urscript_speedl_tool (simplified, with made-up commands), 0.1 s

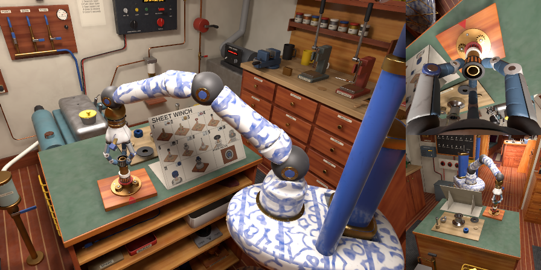R -280 636 839, 0 100 0, -89 0 45, 37, tips 0 -27 146, 23 12 146, -23 12 146. Base. Camera 793, 2 53 85, 100 -3 0

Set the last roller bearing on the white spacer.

speedl(in_tool([0.001, 0.000, 0.095, 0.00, 0.00, 0.00]), a=5)
rq_move(215)
set_thumb([0.000, 0.000, 0.000])
set_index([0.000, 0.000, 0.000])
set_middle([0.000, 0.000, 0.000])
set_base([0.000, 0.000, 0.00])
